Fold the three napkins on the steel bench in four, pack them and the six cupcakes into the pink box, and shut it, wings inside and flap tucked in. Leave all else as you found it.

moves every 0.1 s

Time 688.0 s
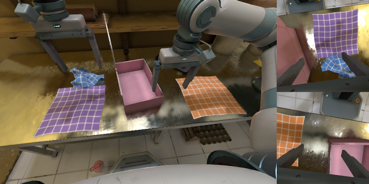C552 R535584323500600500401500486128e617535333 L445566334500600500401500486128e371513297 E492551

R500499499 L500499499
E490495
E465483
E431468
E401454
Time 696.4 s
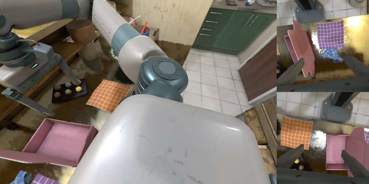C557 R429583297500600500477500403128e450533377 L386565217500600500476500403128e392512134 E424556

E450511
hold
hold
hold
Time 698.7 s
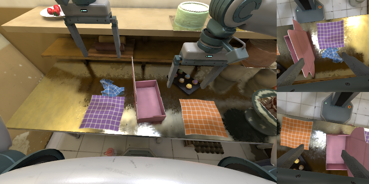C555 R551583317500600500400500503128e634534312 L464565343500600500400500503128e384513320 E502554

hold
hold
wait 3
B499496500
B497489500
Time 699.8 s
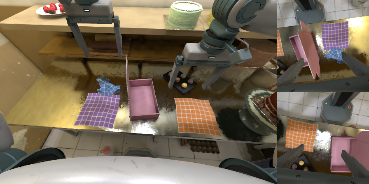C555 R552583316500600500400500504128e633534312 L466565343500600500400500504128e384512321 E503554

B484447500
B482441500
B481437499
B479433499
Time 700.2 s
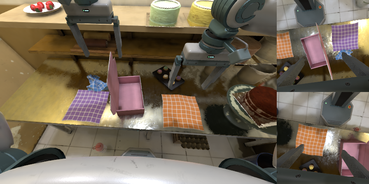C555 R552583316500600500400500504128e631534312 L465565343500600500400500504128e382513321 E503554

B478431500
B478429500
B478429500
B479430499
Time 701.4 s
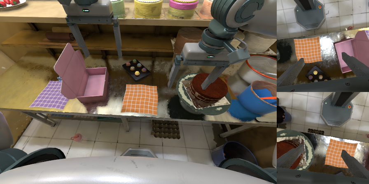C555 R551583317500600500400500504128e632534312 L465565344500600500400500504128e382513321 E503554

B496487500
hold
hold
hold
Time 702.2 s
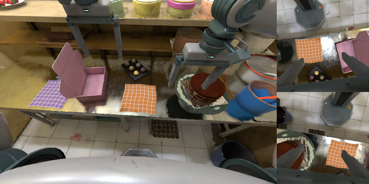C555 R552583316500600500400500504128e634534311 L465565343500600500400500504128e385513321 E503554

hold
hold
R497502503500497500494 L500504501500497500494
R495505508500494500488 L501510504500495500488
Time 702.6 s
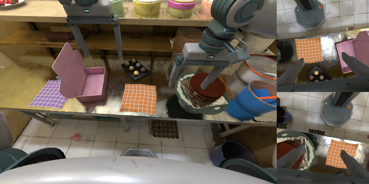C555 R552584317500600500400500503116e634534311 L465566344500600500400500503128e385513321 E503554

R492509514500491500500 L502516507500492500500
R490511519500490500495 L502519509500490500483
R487512522500488500500 L502522510500488500500
R486513524501487500494 L502524511500486500488
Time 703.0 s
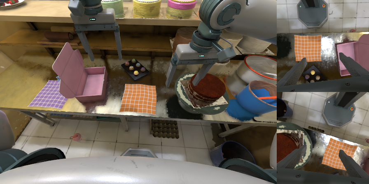C555 R548588324500600499400500490105e631538315 L466573347500600499400500491105e386516322 E503554

R484514525501485500500e485511514 L502526512501485500500
R484516527501485500494e485502512 L502528513501484500494
R484517529501484500500e484501512 L503530514501484500500
R484517530501483500494e482505513 L504531515500483500494
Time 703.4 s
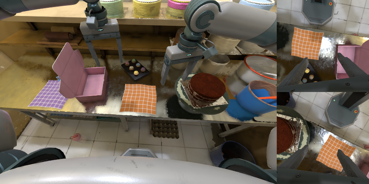C555 R543593333500600499404500472093e626539319 L467583352500600500404500472093e387520324 E503554

R483518531501482500500e482511514 L504533516500482500500
R484520531501482500494 L504533517500482500494
R484520532501482500500 L503534516501481500500
R485521530500482500495 L503534516501481499494e507516508
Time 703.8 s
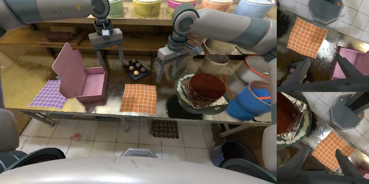C555 R537600344501600499412500453082e619543324 L468594358500600499412499452081e389525327 E503554

R486522529500481501500 L503535516501481499500
R488522529501482501494 L504535516501482499495
R489523527501482501500 L504535515500483500500
R492522526501483500494 L504534515501483500494
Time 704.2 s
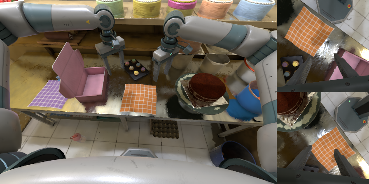C555 R533608354500600499424499435070e614549327 L469606363500600499424500435070e391531330 E503554

R494523523501483500500 L504534514500484500500
R496523521501484500496 L503533513501484500496
R498525518501485500500 L504533512500485500500
R500527516501485500496 L504533512501485500496e512517508
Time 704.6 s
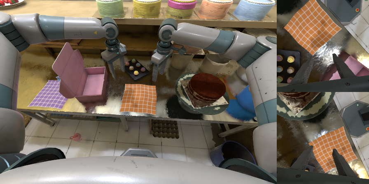C555 R531616361500600499438500422062e610553329 L470618368500600499438499422062e394538332 E503554

R502531516501485500500 L504535512501485500500
R503535516501485500497 L504537512501484500497
R503538516501484500500 L505539512500484500500
R502540516501484500496 L505540513500484500496
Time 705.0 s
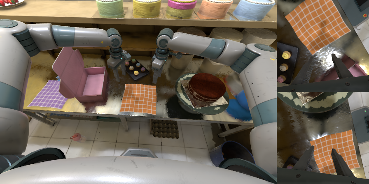C555 R532628367500600500453500412055e608560329 L472631373500600499453499412055e397544335 E503554

R502542515500484500500 L505540513501484500500
R502542514500484500496e491521501 L504540512501484500496
R503542513501485500500e493519500 L504539511501485500500
R503541512501485500496 L504538511501485500496
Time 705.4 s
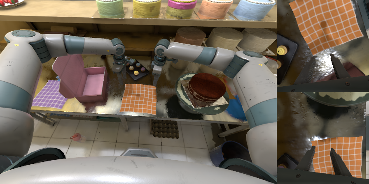C555 R533643372501600499470500404047e606567329 L473645377500600500470499404047e402552337 E503554

R503539512501486500500 L504536510501486500500
R503537511501487500497 L504533509501487499497
R502532509501489501500 L503529509500489499500
R502528507501491501496 L503525507500491499496
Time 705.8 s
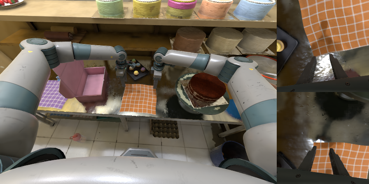C555 R533656376500600500485500401040e603573329 L474656381500600499485500401040e405560337 E503554

R502522506500492500500 L502520506500492500500
R502517504500494500500 L502515504501494500500
R501510502 L501509502
R500504501
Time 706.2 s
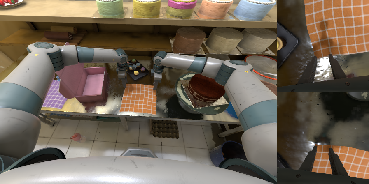C555 R534661377500600499491499400040e602577329 L475661382500600500491500400040e408564338 E503554

hold
hold
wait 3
R500498498 L500498499
L500497498
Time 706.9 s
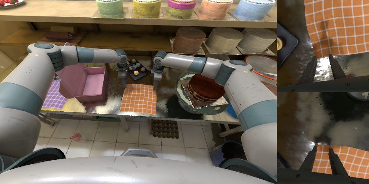C555 R534661378500600500492500400040e602577329 L475661382500600500491500400040e408564338 E503554

hold
R500498498
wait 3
R500502499 L501502499
R499505499 L502505499
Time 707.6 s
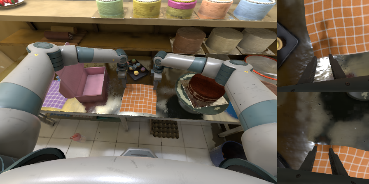C555 R534661377500600500491500400040e602577329 L475661382500600500491500400040e408564338 E503554

R499508499 L502509499e508504502
R499510499 L502510499
R499510499 L502509499
R499509499 L502508499
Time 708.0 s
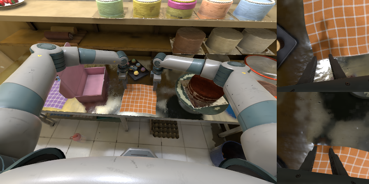C555 R534665377500600500492500400040e601579328 L476665382500600500491500400040e409565338 E503554

R499507499 L501506499
R500504499 L500505499
R500503499 L500503499
R500502499 L500503498
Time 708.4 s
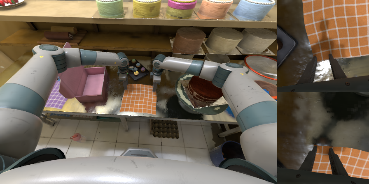C555 R533667377500600500492500400040e600580328 L476667382500600500491500400040e410567338 E503554

R500502499
L500501499
L500501499
hold
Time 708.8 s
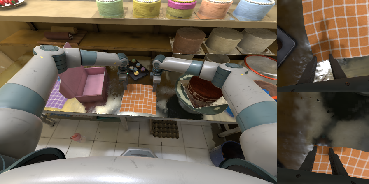C555 R533667378500600500492500400040e600580328 L476667382500600500491500400040e410567338 E503554

hold
R500501498500500500493 L500501498500500500492
R500501497500500500490 L500501497500500500490
R500501495 L500501495
R500501495500500500493 L499501495500499500492
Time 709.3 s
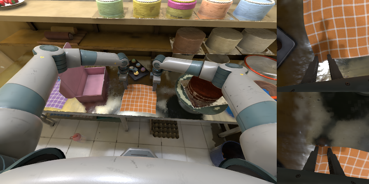C555 R533667377500600500491500400030e600580328 L476667382500600500491500400030e410567338 E503554

R500501494 L499501495
R500501495500500500496 L499501495500500500497
R500501495 L499501495
R500501495500500500494 L499501495500500500494
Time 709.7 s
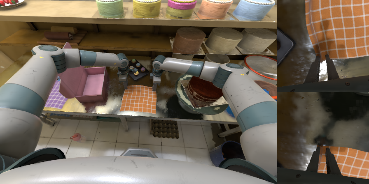C555 R533667376500600500492500400019e601580328 L476667381501600500492500400019e409567338 E503554

R500501494 L499501495
R500500494500500500496 L499501495500500500496
R500500494 L499501494
R500500495500500500497 L500501494500500500497
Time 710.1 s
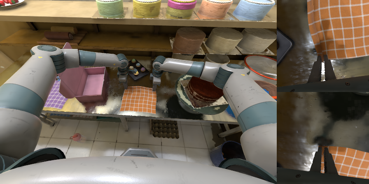C555 R533667375500600500492500400009e602581328 L476667379501600500492500400009e408567338 E503554

R500500495 L500501494
R500500495500500500495 L500501495
R500500495 L499500495
R500500495e498498502 L499500495
